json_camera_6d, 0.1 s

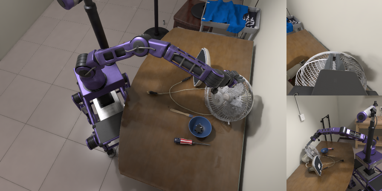R 500 -82 956, 80 -3 60, 39 78 -48, 7. Camera 1108, -8 -49 -87
{"arm": {"position": [0.500, -0.082, 0.956], "rotation": [0.452, -0.619, -0.642, 0.391, 0.785, -0.481], "gripper": 0.007}}

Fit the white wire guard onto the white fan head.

{"arm": {"position": [0.509, -0.085, 0.961], "rotation": [0.446, -0.618, -0.648, 0.383, 0.786, -0.486], "gripper": 0.000}}
